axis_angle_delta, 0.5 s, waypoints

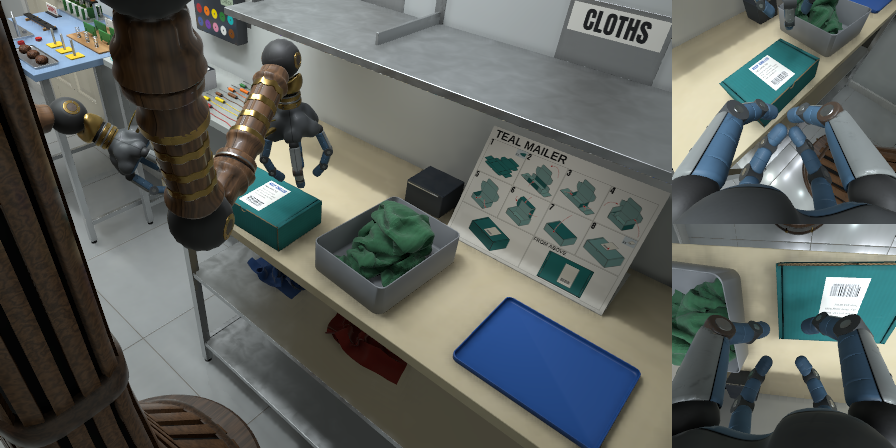R 548 -17 1040, 10 -9 -99, 70 71 0, 61, tips 0 -41 179, 47 0 179, 0 40 179, -40 0 178. L 364 197 1015, 58 -58 -58, -27 -80 53, 7, tips 0 20 177, 26 0 178, 0 -7 167, -24 0 178. Base. Camera -245 -776 1733, 62 50 -61, 65 -76 4

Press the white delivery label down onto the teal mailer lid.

right position: -5.1 -8.1 3.5; rotation: -0.02 -1.00 0.01 11.5; gripper: 7.0; thumb: 0.0 -0.4 0.0; index: -0.2 0.0 -0.1; middle: 0.0 0.6 0.0; ring: -0.5 0.0 0.0
left position: -0.7 1.3 0.8; gripper: 6.9; thumb: 0.0 2.5 0.2; index: 1.9 0.0 0.0; middle: 0.0 -3.8 1.2; ring: -2.1 0.0 0.1
base: 0.0 0.0 0.0
